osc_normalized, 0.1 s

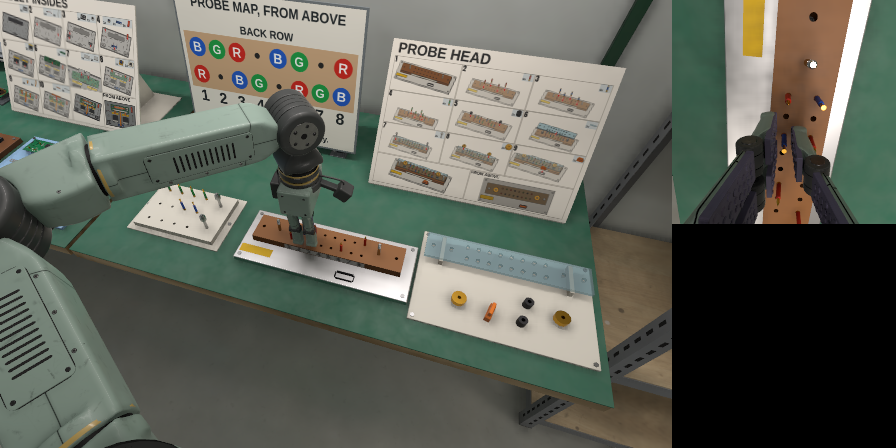R 681 66 59, 0 0 -100, 100 9 0, 12. Base. Camera 280 -122 621, 60 20 -77, 30 -95 -1

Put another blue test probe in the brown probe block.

[0.004, 0.032, 0.068, 0.000, 0.000, 0.000, 0.80, 0.000, 0.000, 0.000]
